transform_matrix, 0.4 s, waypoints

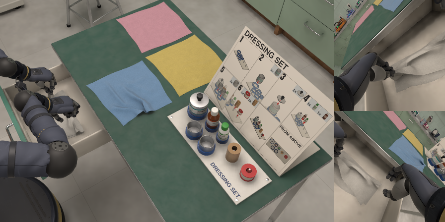R 466 -65 804, 0 0 -100, 100 4 0, 33, tips 15 23 124, 24 71 125, 6 71 125, -10 40 66, -22 39 59. L 482 142 737, 1 0 -100, -99 12 -1, 0, tips 16 -43 125, 24 -48 125, 6 -49 125, -10 -43 56, -22 -42 51. Base. Camera 303 -891 1895, 35 46 -82, 79 -61 0
right matrix: -0.038 0.999 0.002 0.466 0.999 0.038 0.000 -0.065 0.000 0.002 -1.000 0.804; gripper: 0.033; thumb: 0.015 0.023 0.124; index: 0.024 0.071 0.125; middle: 0.006 0.071 0.125; ring: -0.010 0.040 0.066; little: -0.022 0.039 0.059
left matrix: -0.124 -0.992 0.012 0.482 -0.992 0.124 0.001 0.142 -0.003 -0.012 -1.000 0.737; gripper: 0.000; thumb: 0.016 -0.043 0.125; index: 0.024 -0.048 0.125; middle: 0.006 -0.049 0.125; ring: -0.010 -0.043 0.056; little: -0.022 -0.042 0.051
base: 0.000 0.000 0.000

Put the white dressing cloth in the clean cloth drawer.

right matrix: -0.038 0.999 0.002 0.465 0.999 0.038 0.000 -0.064 0.000 0.002 -1.000 0.804; gripper: 0.032; ring: -0.010 0.041 0.066
left matrix: -0.124 -0.992 0.012 0.466 -0.992 0.124 0.001 0.148 -0.002 -0.011 -1.000 0.726; thumb: 0.019 -0.078 0.108; index: 0.019 -0.033 0.118; middle: 0.004 -0.033 0.116; little: -0.021 -0.041 0.051
